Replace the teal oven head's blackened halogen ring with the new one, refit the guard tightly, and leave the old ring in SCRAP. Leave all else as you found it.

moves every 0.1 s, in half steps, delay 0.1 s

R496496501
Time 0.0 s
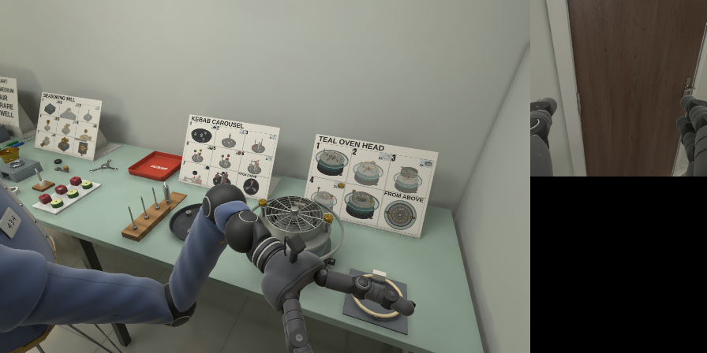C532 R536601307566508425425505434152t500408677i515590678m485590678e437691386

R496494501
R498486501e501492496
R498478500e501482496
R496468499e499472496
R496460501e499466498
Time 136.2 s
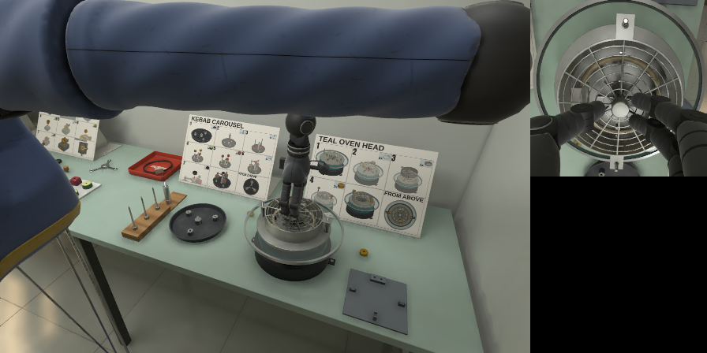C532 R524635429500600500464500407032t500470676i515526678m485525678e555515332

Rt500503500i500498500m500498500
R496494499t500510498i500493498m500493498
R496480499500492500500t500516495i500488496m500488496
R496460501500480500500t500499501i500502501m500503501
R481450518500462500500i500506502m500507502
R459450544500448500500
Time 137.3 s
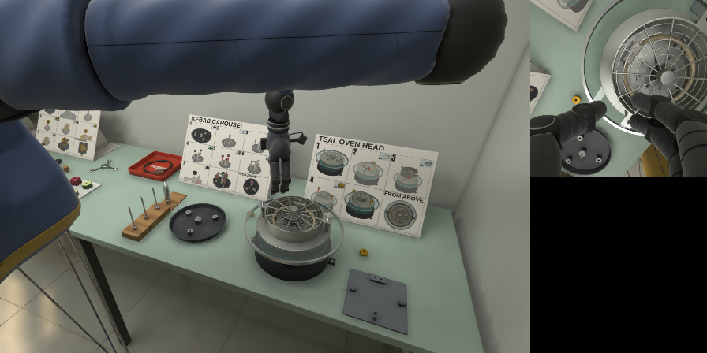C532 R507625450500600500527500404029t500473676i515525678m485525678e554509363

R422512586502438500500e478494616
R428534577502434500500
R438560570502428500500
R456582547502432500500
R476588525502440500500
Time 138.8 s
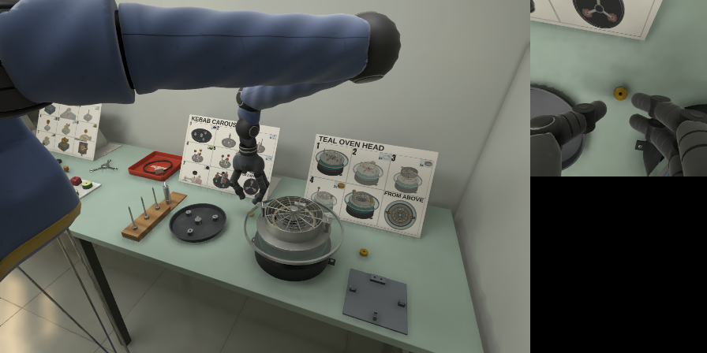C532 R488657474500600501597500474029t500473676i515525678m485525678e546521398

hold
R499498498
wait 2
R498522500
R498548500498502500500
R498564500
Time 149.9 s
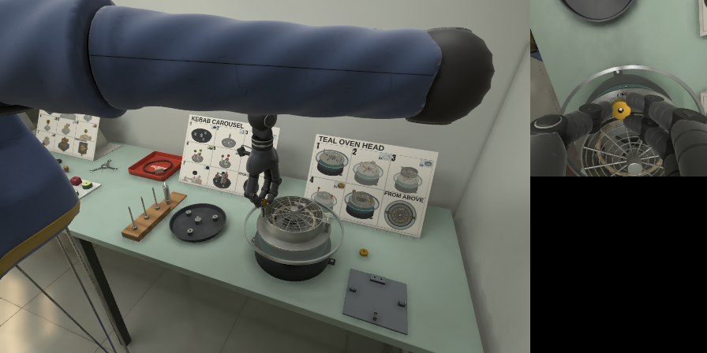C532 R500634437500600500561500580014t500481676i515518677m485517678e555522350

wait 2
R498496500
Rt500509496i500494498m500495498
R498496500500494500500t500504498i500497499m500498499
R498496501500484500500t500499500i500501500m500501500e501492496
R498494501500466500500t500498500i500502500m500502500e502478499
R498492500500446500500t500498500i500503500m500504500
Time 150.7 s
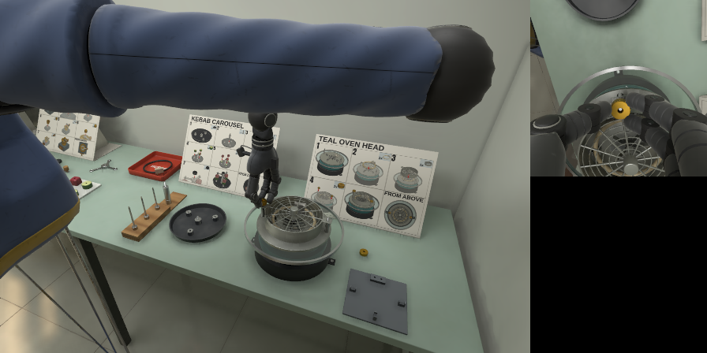C532 R500634437500600500549500587017t500478677i515519678m485519678e555520351

R499490498500426500500t500497500i500504500m500504500
R499490498500410500500i500503500
R499494498500404500500e500494492
R498496500500402500500t500499500i500501500m500501500
R498496500500402500500t500499500i500501500m500501500
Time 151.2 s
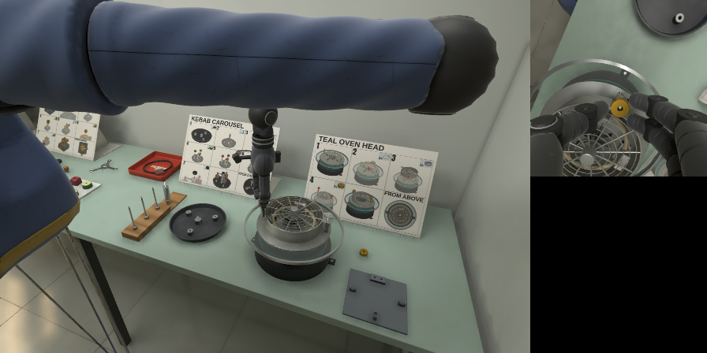C532 R501633437500600500471500596024t500476677i515523678m485523678e555518351

R498500500500402500500m500501500e502500492
R498496500501402502500
R498496500501402502500
R498496500500402500500e500496498
R498498501500400500500
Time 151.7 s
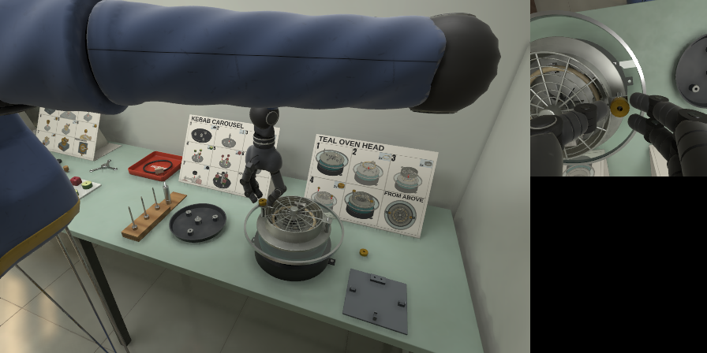C532 R501633437500600500407500537026t500475677i515523678m485523678e555518350

R497496503500400500500i500501501
R496496499500402500500e501494496
R496496499502402500500i500501500
R496496501502402500500
R496498501500402500500
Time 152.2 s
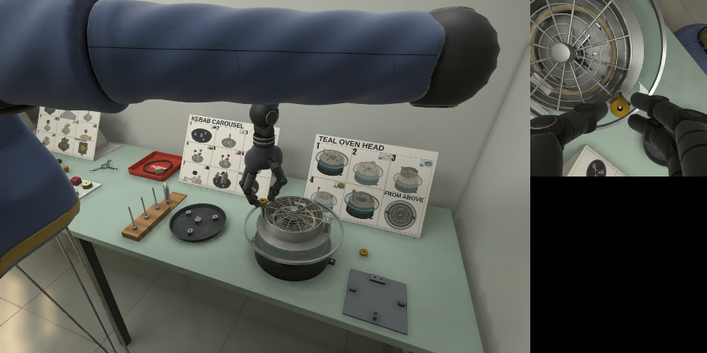C532 R501633438500600500410500456026t500475677i515524678m485523678e555517351

R496498499500402500500e500498500
R496498499500400500500
R496496501502402500500
R494496499502402500500e501494496
R494496499502402500500
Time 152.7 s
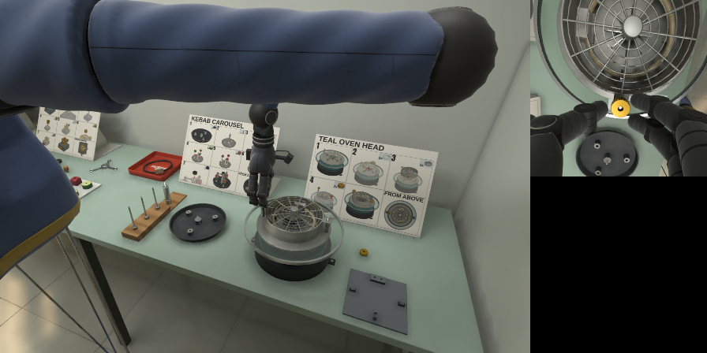C532 R500633438500600500489500401026t500475677i515524678m485523678e555516352

R496496499500402500500
R497498497500402500500
R497498497500402500500e501496496
R495498497500404500500
R494498499500404500500
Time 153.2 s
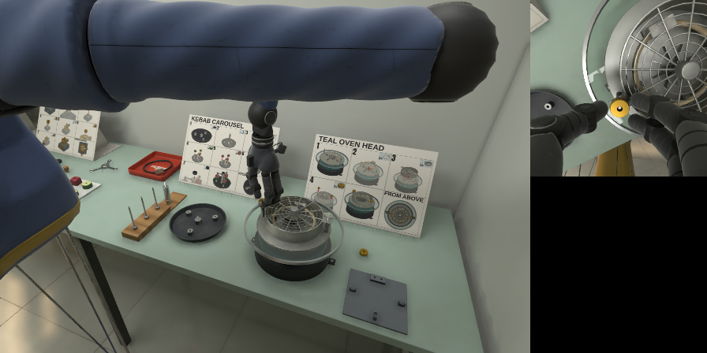C532 R500633438500600500565500424026t500475677i515524678m485523678e555516352

R497500497500400502500
R499500498501400502500e502500490
R497500497502404500500
R497500497502418500500
R497500497500434500500e503500497
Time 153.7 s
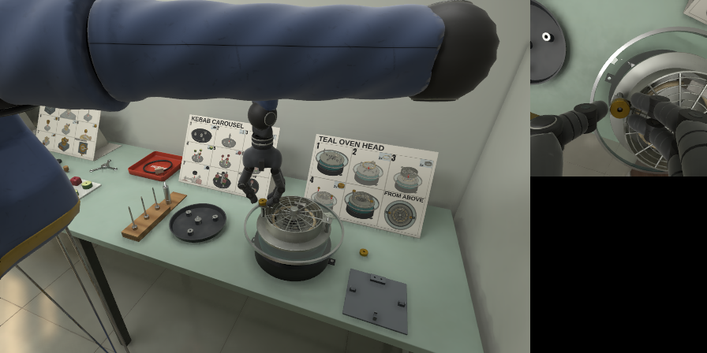C532 R500634438500600500600500504026t500475677i515524678m485523678e555515352

R499498498500460500500
R496496499500484500500
hold
hold
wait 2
R498496500500504500500t500505500i500496500m500496500
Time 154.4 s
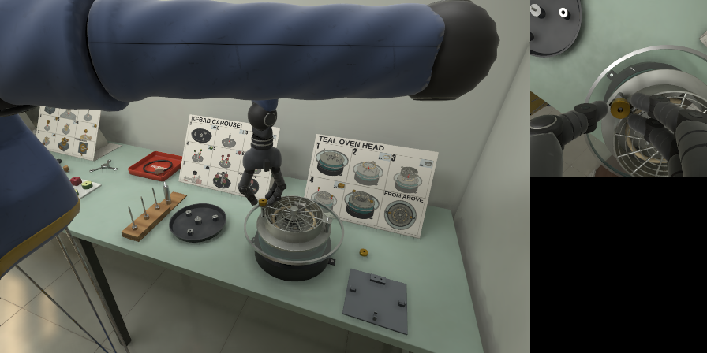C532 R500634438500600500596500528026t500475677i515524678m485523678e555515352

R498496500500508500500
R498498500500510498500t500505500i500496500m500496500
R496498499500510498500t500500499i500495500m500496500
R496498499500512500500t500500499m500496500
R498498500500516500500i500496500m500496500
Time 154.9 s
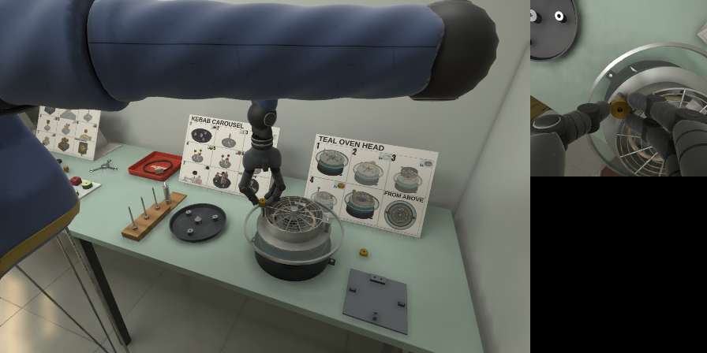C532 R500634438500600500598500521018t500478677i515519678m485519678e555515352

R498498500500528500500t500502500i500499500m500499500
R496498499500542500500t500507498i500498499m500497499
R496498499500564500500t500511497i500495498m500494498e501500494
R498498501500582498500t500511496i500494497m500492497
R498498501500590498500i500493498m500491497
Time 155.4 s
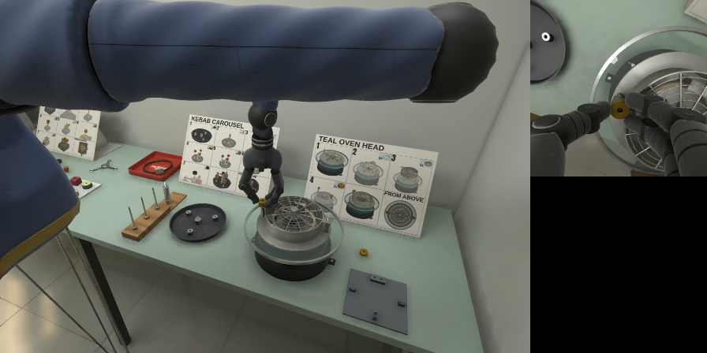C532 R500634438500600500599500488015t500480676i515517678m485518678e555516352

R498498500500592500500i500493498e501502496
R498498500500594500500t500510497
R498496500500594498500
R498496500500592498500
R498498500500592500500e501502496
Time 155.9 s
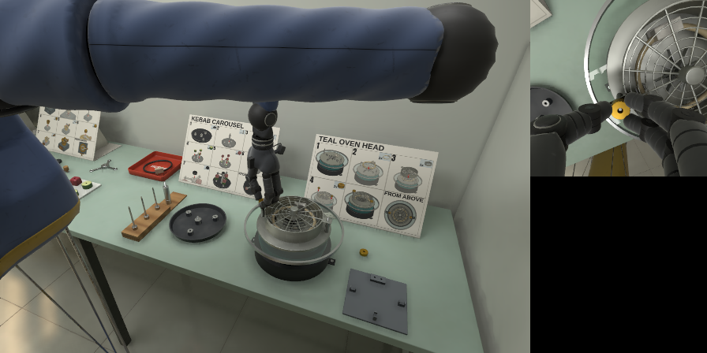C532 R500634438500600500549500413014t500480676i515517678m485518678e555517352

R498498500500592500500
R498496500500592500500
R498498500498592500500
R498498500498592500500e501502496
R499498498500592498500
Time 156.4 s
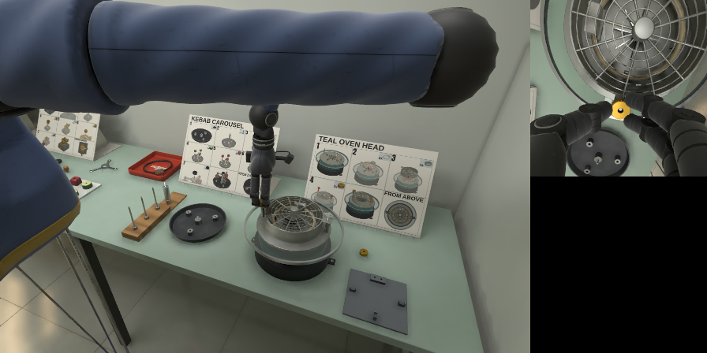C532 R501634438500600500466500406014t500481676i515517678m485518678e555517352

R499496498500592498500
R499496498500592500500e499502494
R499498498500592500500
R496498499500592500500
R496496499498594500500
